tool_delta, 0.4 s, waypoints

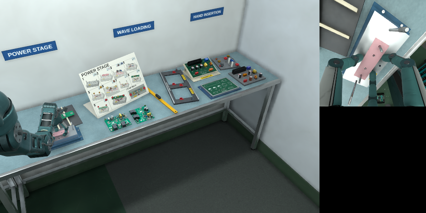R -583 1084 1117, 0 100 1, 46 1 -89, 52, tips 0 -35 153, 29 17 152, -28 16 152. Base. Camera 1145, 0 62 78, 100 1 0

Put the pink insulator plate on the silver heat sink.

R500500496500500500502t500500500i501500500m498501500
